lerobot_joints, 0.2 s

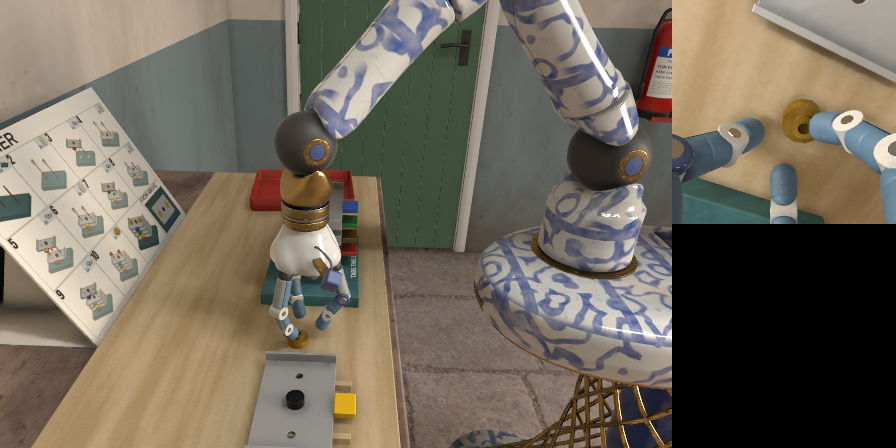R joints -16 33 7 103 -6 44 31, 498 170 44, 1 0 -100, 100 -9 1, 31, tips 0 -22 147, 24 13 149, -18 10 147. Torso joints 526. Base. Camera 440 758 487, 3 -89 -45, -100 -4 2
{"j1.pos": -15.7, "j2.pos": 33.0, "j3.pos": 7.3, "j4.pos": 102.6, "j5.pos": -6.1, "j6.pos": 44.1, "j7.pos": 31.4, "grip.pos": 22, "thumb_x.pos": 0.0, "thumb_y.pos": -22.4, "thumb_z.pos": 147.1, "index_x.pos": 23.7, "index_y.pos": 12.8, "index_z.pos": 148.6, "middle_x.pos": -18.4, "middle_y.pos": 10.5, "middle_z.pos": 146.7, "t1.pos": 526.0, "forward.pos": 0.0, "left.pos": 0.0, "turn_left.pos": 0.0}

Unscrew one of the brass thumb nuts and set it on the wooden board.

{"j1.pos": -18.6, "j2.pos": 34.0, "j3.pos": 4.4, "j4.pos": 98.5, "j5.pos": -3.3, "j6.pos": 47.5, "j7.pos": 42.2, "grip.pos": 39, "thumb_x.pos": 0.0, "thumb_y.pos": -37.4, "thumb_z.pos": 146.1, "index_x.pos": 31.7, "index_y.pos": 18.8, "index_z.pos": 146.6, "middle_x.pos": -32.5, "middle_y.pos": 18.4, "middle_z.pos": 146.7, "t1.pos": 526.1, "forward.pos": 0.1, "left.pos": -0.1, "turn_left.pos": 0.0}
